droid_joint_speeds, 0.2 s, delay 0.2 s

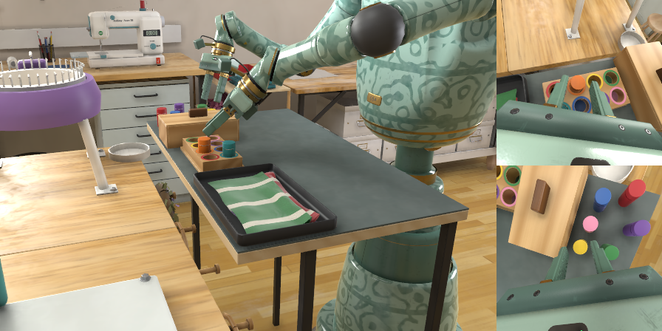R joints 19 33 0 107 86 -121 24, 473 -339 94, 33 19 -93, 50 -87 0, 40. L joints 81 11 -106 86 47 -61 -86, 563 -46 91, 65 -29 -70, -42 -91 -1, 39. Torso joints 413. Base. Camera 884 1049 427, -33 -87 -35, -94 35 1

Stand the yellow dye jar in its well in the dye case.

[-0.01, -0.04, -0.01, -0.04, -0.08, 0.06, -0.07, 0.64, 0.08, 0.27, 0.02, 0.49, 0.02, -0.24, 0.17, 0.65, 0.000, 0.000, 0.000, 0.00]
